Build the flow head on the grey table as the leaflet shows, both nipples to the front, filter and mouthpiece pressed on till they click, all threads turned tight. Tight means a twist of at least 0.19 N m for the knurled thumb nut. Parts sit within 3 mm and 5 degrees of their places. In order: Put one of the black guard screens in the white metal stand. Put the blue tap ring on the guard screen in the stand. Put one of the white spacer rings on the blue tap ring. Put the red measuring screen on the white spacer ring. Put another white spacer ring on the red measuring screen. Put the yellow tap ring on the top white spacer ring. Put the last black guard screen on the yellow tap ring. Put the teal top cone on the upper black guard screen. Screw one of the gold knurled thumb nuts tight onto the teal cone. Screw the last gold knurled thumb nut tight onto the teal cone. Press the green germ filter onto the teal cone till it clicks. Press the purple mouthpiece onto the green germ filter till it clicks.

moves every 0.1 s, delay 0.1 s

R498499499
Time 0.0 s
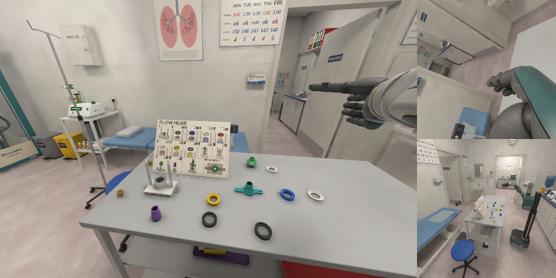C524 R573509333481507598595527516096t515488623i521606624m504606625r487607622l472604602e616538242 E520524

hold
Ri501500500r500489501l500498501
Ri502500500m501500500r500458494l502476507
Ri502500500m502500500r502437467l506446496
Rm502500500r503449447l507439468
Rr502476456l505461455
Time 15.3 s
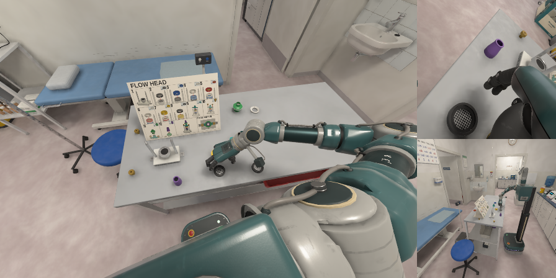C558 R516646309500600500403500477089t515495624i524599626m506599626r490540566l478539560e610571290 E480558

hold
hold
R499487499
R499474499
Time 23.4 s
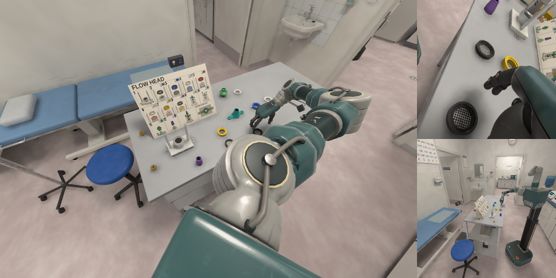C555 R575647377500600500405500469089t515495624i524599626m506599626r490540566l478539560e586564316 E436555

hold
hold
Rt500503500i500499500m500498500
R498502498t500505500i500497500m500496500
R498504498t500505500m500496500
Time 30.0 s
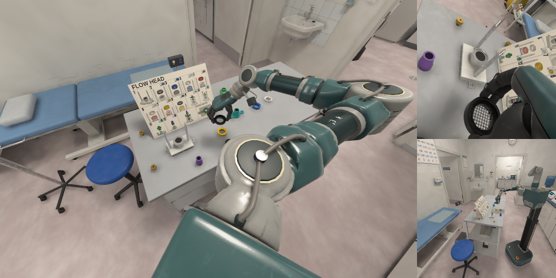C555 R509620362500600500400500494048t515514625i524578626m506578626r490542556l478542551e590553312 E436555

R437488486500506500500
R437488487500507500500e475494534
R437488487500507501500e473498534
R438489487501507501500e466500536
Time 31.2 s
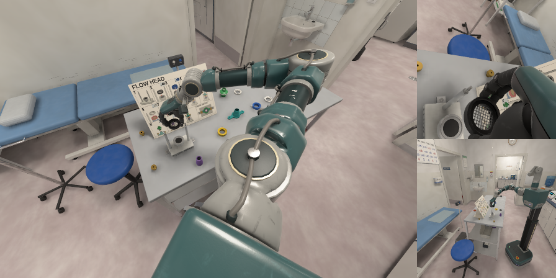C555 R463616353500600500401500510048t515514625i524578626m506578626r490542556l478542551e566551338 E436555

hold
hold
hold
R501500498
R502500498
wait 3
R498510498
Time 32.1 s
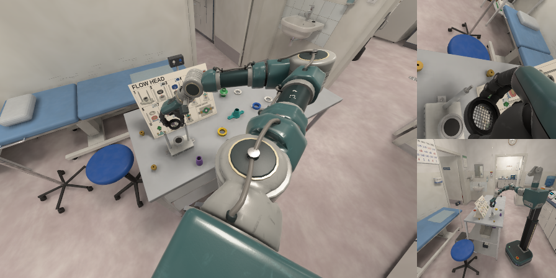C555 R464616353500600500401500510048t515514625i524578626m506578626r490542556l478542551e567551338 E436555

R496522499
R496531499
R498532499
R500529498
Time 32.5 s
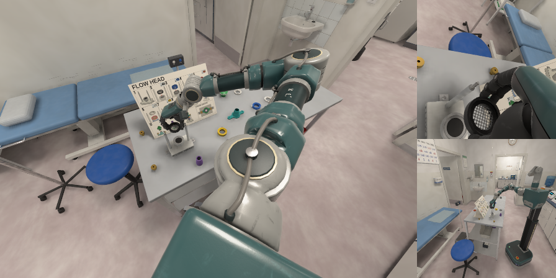C555 R462626353500600500401500510048t515514625i524578626m506578626r490542556l478542551e563551340 E436555

R500523498
R500515498
R500508498
R501503498
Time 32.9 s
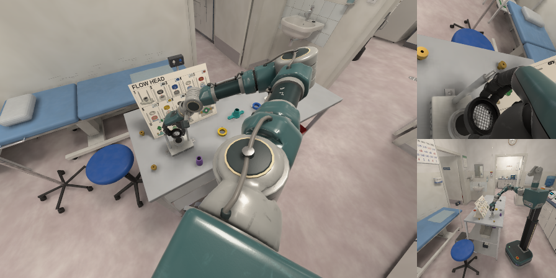C555 R462635353500600500401500510048t515514625i524578626m506578626r490542556l478542551e560552342 E436555

hold
hold
hold
R500504498
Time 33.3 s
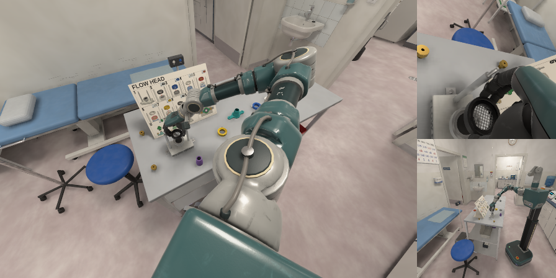C555 R463635353500600500401500510048t515514625i524578626m506578626r490542556l478542551e560552342 E436555

R500509498
R500514498
R500516499
R500516499
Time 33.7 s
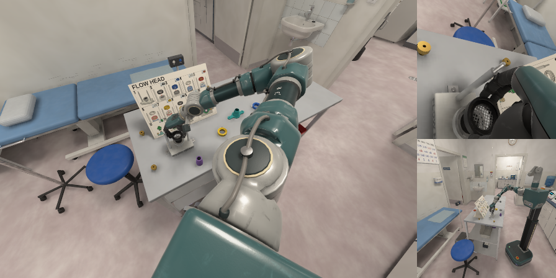C555 R463640353500600500401500510048t515514625i524578626m506578626r490542556l478542551e558552343 E436555

R501514498
R500512498
R500510498
R500507498
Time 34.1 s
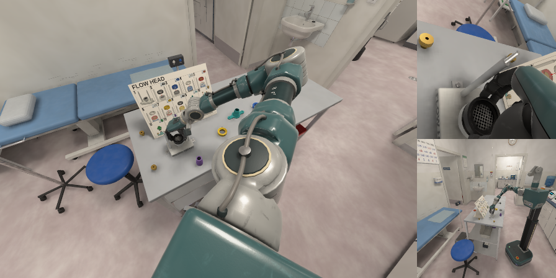C555 R463646353500600500401500510048t515514625i524578626m506578626r490542556l478542551e555553345 E436555

R501505498
hold
hold
hold
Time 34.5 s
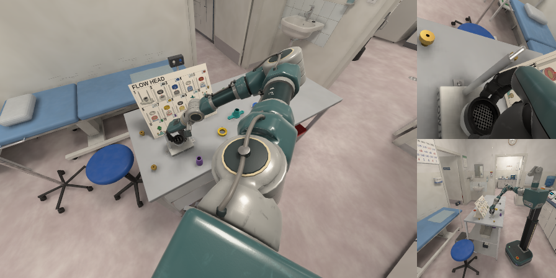C555 R463647353500600500401500510048t515514625i524578626m506578626r490542556l478542551e555553345 E436555

Rt499506500i499498500m501496499
R500500498t500499500i500499500m500499500
R500499498i500501500m500501500
Rt500499500i500502500m500502500
Rt500498500i500503500m500502500
Rt500497500i500503500m500503500
Rt500495500i500506500m500506500r500500503l501498502
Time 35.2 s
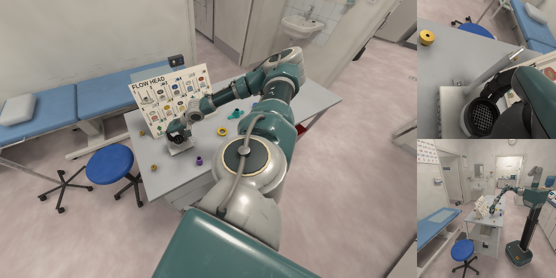C555 R463647353500600500401500510054t515511625i524580626m506580626r490542556l478542551e555553345 E436555

Rt500497500m500505500r500499504l500499503
Ri500503500r501497505l501498506
Rr500499505l500499503
R500492498t500494500i500506500m500506500r500500504
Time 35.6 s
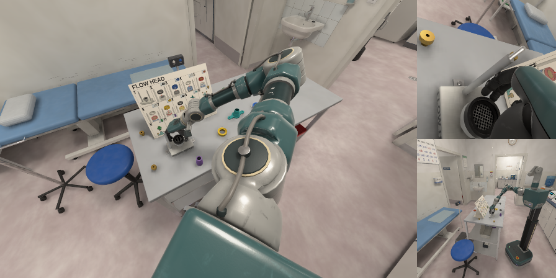C555 R463647353500600500401500510062t515508625i524585626m506586626r490540561l478540555e555553345 E436555

R500478498t500489500i500511500m500511500r500501503l500500502
R501463498t500488500i500512500m500512500r500500502
R501453498500501500500r500500502e520495489
R497449502499506500500l500500502e517499491
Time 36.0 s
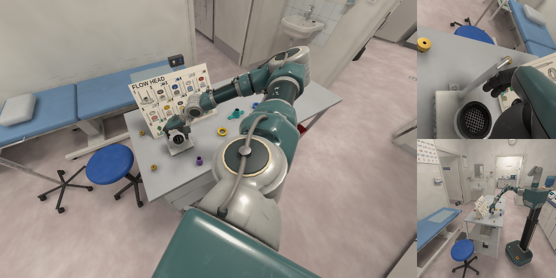C555 R463636353500600500401500511085t515497625i524597626m506597626r490540565l478540558e561551342 E436555

R491448508498514500500
R485455516497523500500
R480465523496531501500l501499501
R476474527495536502500
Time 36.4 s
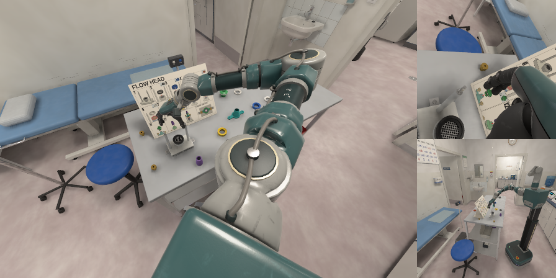C555 R458617358499600497406500534088t515495625i524599626m506599626r490541566l478540559e561552342 E436555

R476479528495537503500
R476482527496538503500
R477482527497538504500
R477482527498538504500
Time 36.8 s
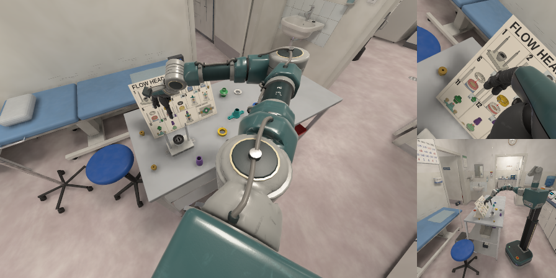C555 R449608370492599492436501577088t515495625i524599626m506599626r490541566l479539560e550553347 E436555

R477482526498537504500
R477482526499537505500
R477482526500538505500
R477482525500538505500
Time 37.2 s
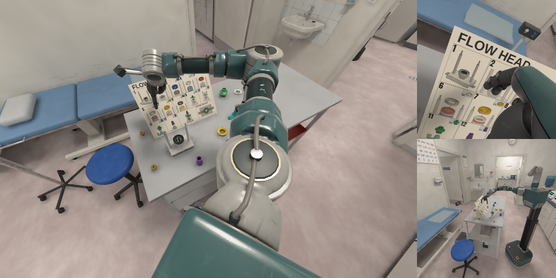C555 R439601382482598497484500599088t515495625i524599626m506599626r490541566l479539560e533553352 E436555

R476482525501538505500
R477483525502538505500
R477483525502538505500
R476483524503537504500
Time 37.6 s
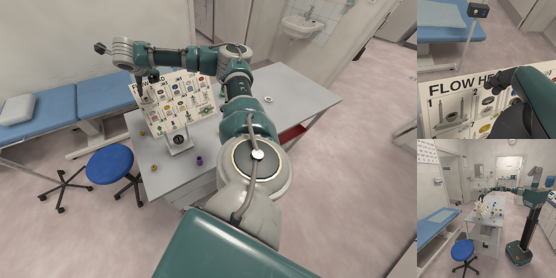C555 R429594393476597509538500593088t515495625i524599626m506599626r490541566l479539560e511553354 E436555

R476482524503536504500
R479484520504532503500
R485489514503524502500
R492493508503515501500
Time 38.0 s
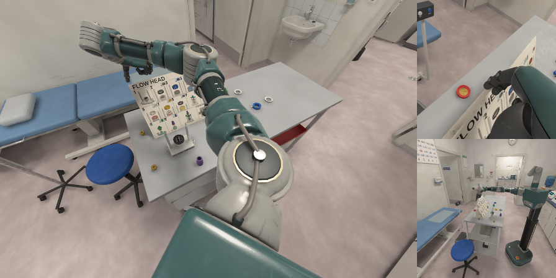C555 R421587403479595524576500565088t515495625i524599626m506599626r490541566l479539560e488552349 E436555

R497495504502508501500
R499497502501504500500
Re496487497
Re499488499
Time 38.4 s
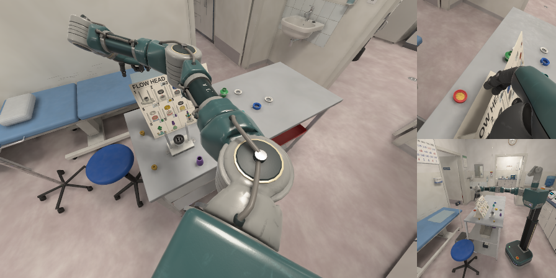C555 R419586406481594528583500556088t515495625i524599626m506599626r490541566l479539560e483551347 E436555

Re502488500
Re502488500
Re502487500
hold
B500498498
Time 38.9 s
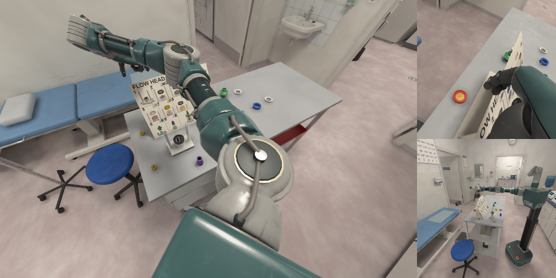C555 R419586406481594528583500556088t515495625i524599626m506599626r490541566l479539560e483551347 E436555

B500493493
B499486485
B498477477
R503500500500500501500 B497470470
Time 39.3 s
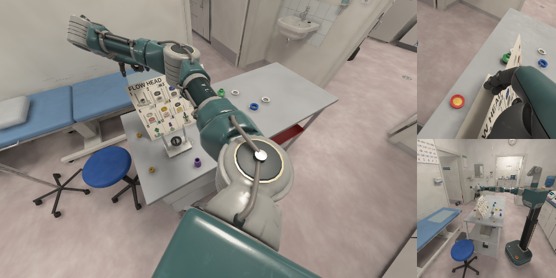C555 R419586407482594528583499556088t515495625i524599626m506599626r490541566l479539560e484551348 E436555

B497463464
B496459458
B495455454
B495453452
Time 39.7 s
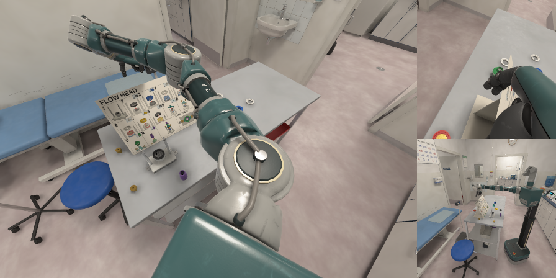C555 R419586406481594528583500556088t515495625i524599626m506599626r490541566l479539560e484551347 E436555

B495451451
B495452451
R501499498 B495453452
B495456455
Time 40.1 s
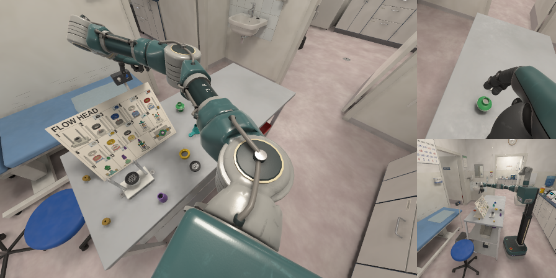C555 R419586406481594528583500556088t515495625i524599626m506599626r490541566l479539560e484551347 E436555

B496460459
B497465464
B498471470
B498478478
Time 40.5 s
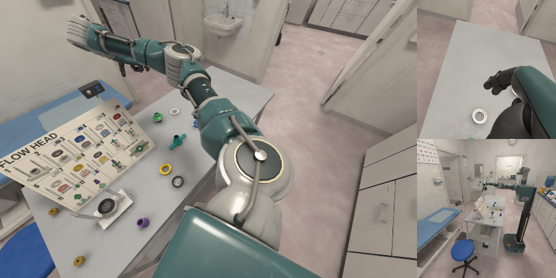C555 R418586405481594528583500556088t515495625i524599626m506599626r490541566l479539560e483551346 E436555

B499486486
hold
hold
hold
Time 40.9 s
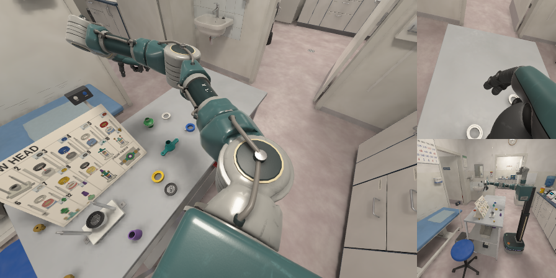C555 R418586405481594528583500556088t515495625i524599626m506599626r490541566l479539560e483551346 E436555

B500499499 E506500
E527500
E559500
E595500
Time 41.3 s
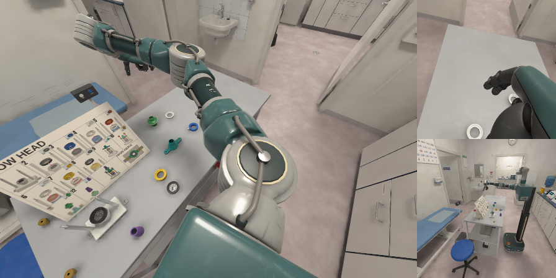C555 R434586412483594530588500548088t515495625i524599626m506599626r490541566l479539560e494551348 E441555

E623500
E638500
E638501
E623501
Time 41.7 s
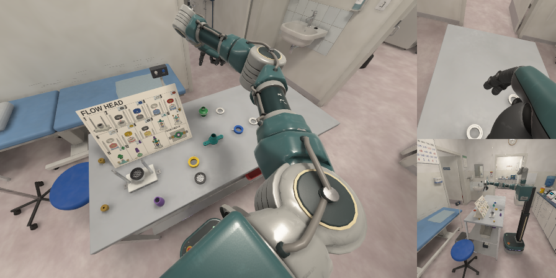C555 R534586422501594534600500498088t515495625i524599626m506599626r490541566l479539560e553551336 E471555

E594501
E557500
hold
hold
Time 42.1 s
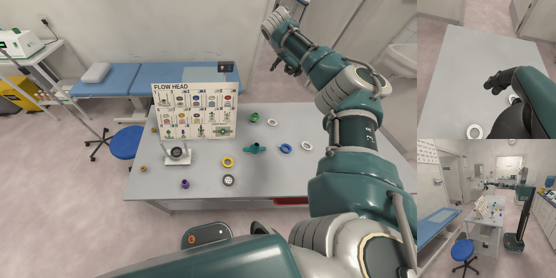C555 R592586401511594532594500466088t515495625i524599626m506599626r490541566l479539560e583551314 E490555

hold
hold
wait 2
R502508489499497501500
R505519478497494501500
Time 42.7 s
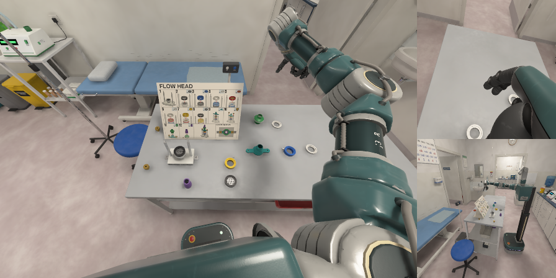C555 R594586400511594532594500465088t515495625i524599626m506599626r490541566l479539560e586552312 E490555

R509530466495491501500
R510536460494488501500
R511540457493487502500
R511541457492486502500
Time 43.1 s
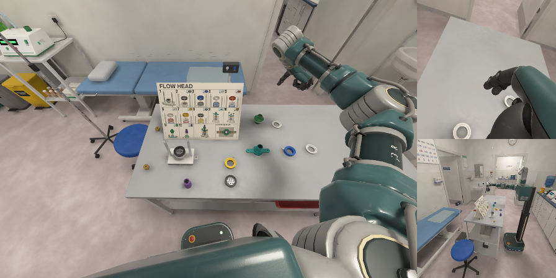C555 R597599387506596527598500479088t515495625i524599626m506599626r490541566l479539560e601558299 E490555

R510541457492486501500e530504464
R510542457492487500500
R510541456492487500500
R511542456492487500500
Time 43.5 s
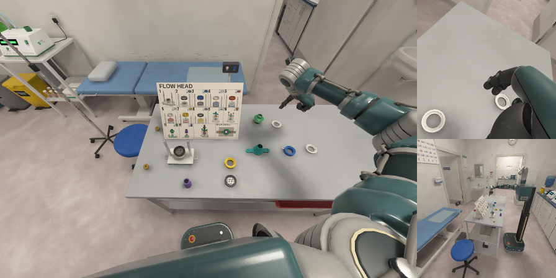C555 R602617369501599516600499498088t515495625i524599626m506599626r490541566l479539560e612560285 E490555

R511541457493487500500
R511542457493487500500
R509541459493487499500
R508540464494489499500
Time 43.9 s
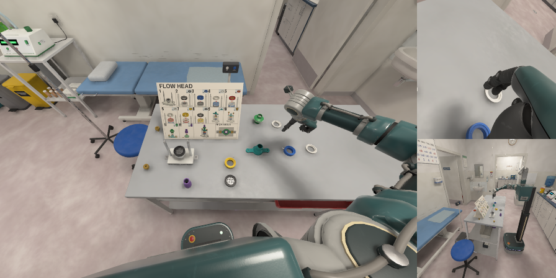C555 R606634351499600506599500517088t515495625i524599626m506599626r490541566l479539560e618560273 E490555

R505533475496493499500
R503525486498496500500
R501515493499498500500
R500508496
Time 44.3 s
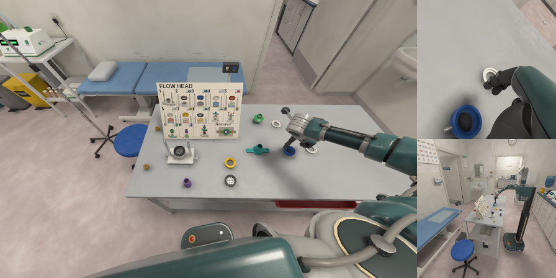C555 R609647343500600501596500527088t515495625i524599626m506599626r490541566l479539560e619561270 E490555

hold
hold
hold
hold
hold
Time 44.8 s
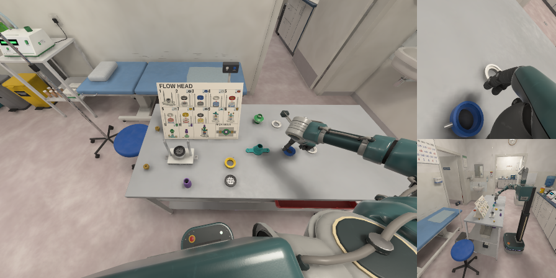C555 R609649342500600500596500527088t515495625i524599626m506599626r490541566l479539560e619561270 E490555

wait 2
R499505500500502500500t500504500i500496500m500495500
R500511501500505500500t500510500i500490500m500490500
R500517502500506500500t500503501i500499500m500499500l500500499
R501518502500505500500t500498499i500501499m500500499
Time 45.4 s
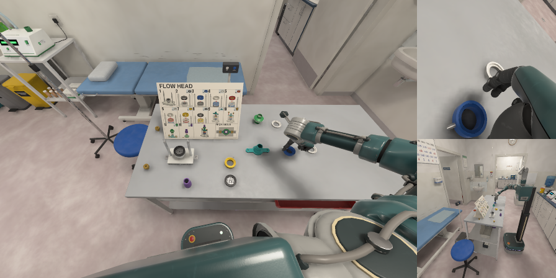C555 R609653343500600500598500522075t515502625i524592626m506592626r490541566l479539560e618563273 E490555

R500517500500503500500t500501499i500497499m500497499
R500515499500502499500t500503499i500497500m500495500
R499511499i500496500m500496500l500500501
R499507499t500502500i500497500
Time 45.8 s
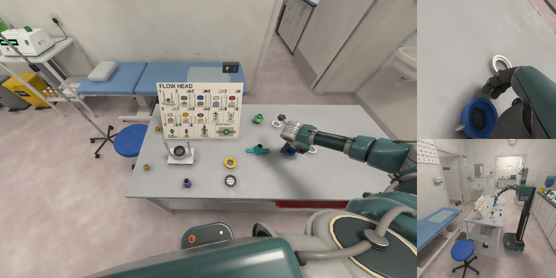C555 R609659343500600500598500519073t515502624i524591625m506590625r490540566l479539559e616566276 E490555

Rt500506500i500495500m500497500r500500499l500500499
Rt500501500i500499500m500499500r500499500l501500500
Rt500501500i500501500
Rm500501500r500500501l500500501
Rt500502500i500497500m500497500
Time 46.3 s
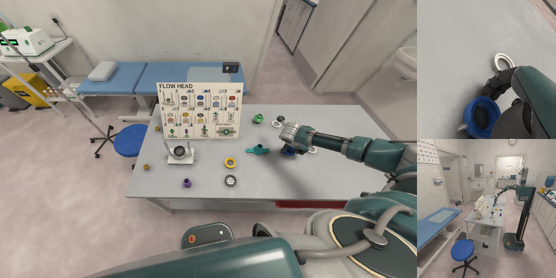C555 R609660343500600500598500519068t515505624i524588625m506588625r490540566l479539560e616567276 E490555

R499500499t500508500i500490500m500491500
Rt500512500i500488500m500488500
R499500498t500511500i500488500m500488500
Rt500509500i500495500m500495500
Rt500502500i499500500m500500499r500500499l501500499
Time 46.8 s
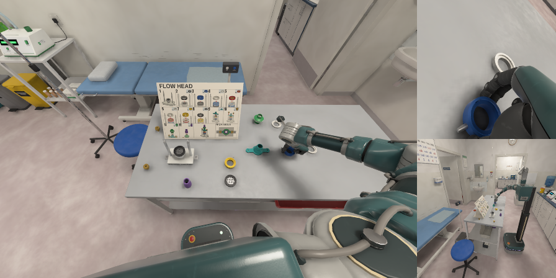C555 R609660343500600500598500519050t515512625i524577626m506578626r490540566l478539560e616567276 E490555

Rt500507499i499499499m500499499r500500498l501501498
R499500499t501512498i499496499m500496498r500500497l501500497
Rt501511499m500495499r500500497
Rt501511499i500493500m500493499r500500497l500500497
R499500499r500500497
Rr500500497l501501498
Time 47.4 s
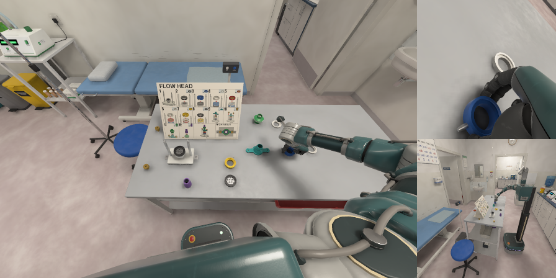C555 R609661343500600500598500519049t515514624i524578625m506579625r490540562l479539556e616567276 E490555

Rr500500497l501501498
hold
Rt500512499r500501497l500500498
R498492499
R498478499l500500498
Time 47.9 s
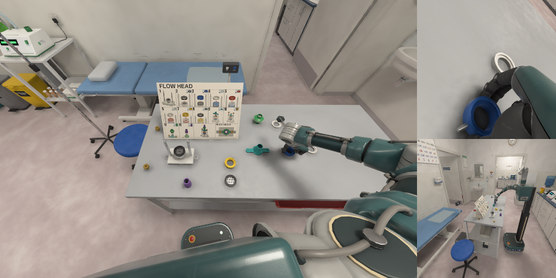C555 R609660343500600500598500519049t515514624i524578626m506578625r490540558l479540553e616567276 E490555

R499463499
R500453499t501512499r499501499l500501499
R493450498500498500500
R482450498500493500500
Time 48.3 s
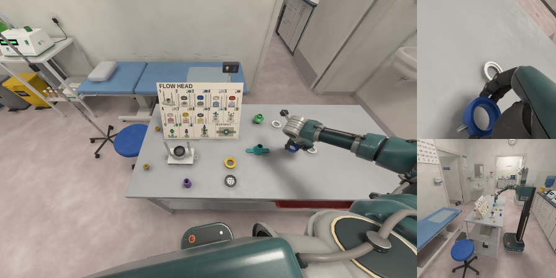C555 R609645343500600500598500519049t515513624i524577626m506578625r490541557l479541551e619561270 E490555

R466458497500486500500r500502499l500501499
R451471496500480500500e501493500
R440483495500476500500
R435488496500473500500
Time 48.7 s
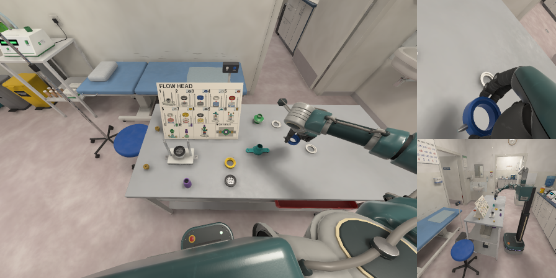C555 R594631342500600501592499539049t515513624i524577626m506578625r490543556l478542551e619558270 E490555

R434490495499473500500
R435490495500473500500
R435490494500473501500e488506522
R435490494500473501500e487505524
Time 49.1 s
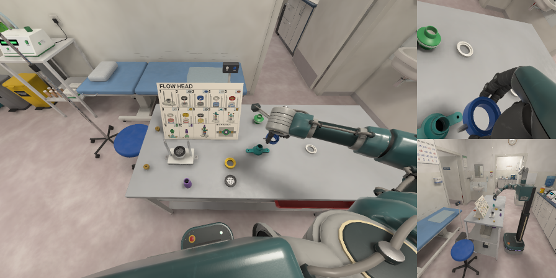C555 R567626341501600500570499571049t515513624i524577626m506578625r490543556l478542550e616561278 E490555

R434490495500473501500e484504528
R434490495500473500500
R435490495500473500500
R435490495500473500500
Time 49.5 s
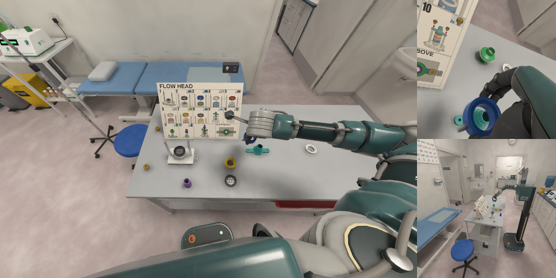C555 R540622339500600500538500592049t515513624i524577626m506578625r490543556l478542550e607564292 E490555

R435490495500473501500
R434489494500473501500e470502531
R435489495500473501500e467500530
R435490495500473500500e465500529
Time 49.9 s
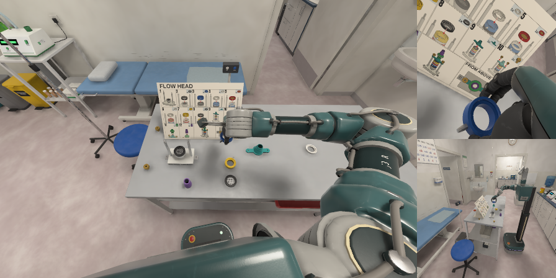C555 R514618338500600500500500600049t515513624i524577626m506578625r490543556l478542550e594566305 E490555

R435491495500473500500e463500527
R434490494500473501500e462498525
R435491494500474501500e459496523
R437492495500474501500t502512499
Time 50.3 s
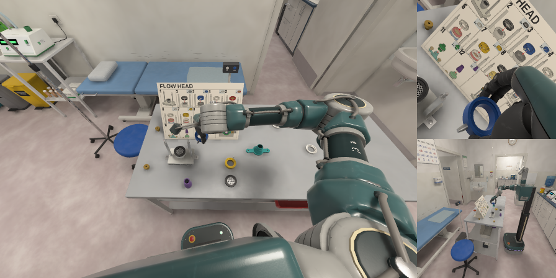C555 R487615336500600499462501593049t515513624i524577626m506578625r490543556l478542550e577565316 E490555

R447497496500478501500
R464505497501485501500
R480509497501492501500
R491508498500496501500
